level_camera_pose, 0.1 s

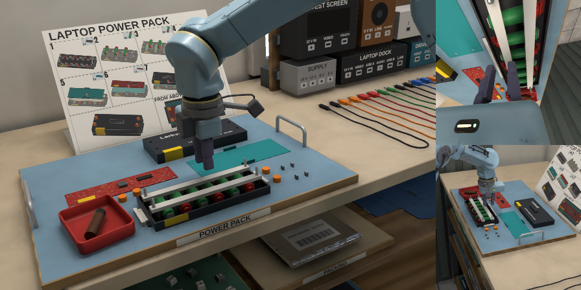R -41 338 672, 0 100 -1, 46 -1 -89, 23. Base. Camera 416, -3 42 91, 100 6 0
R490585418500600499546499411023 B500500500

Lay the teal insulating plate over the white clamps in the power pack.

R497582426500600499546499411013
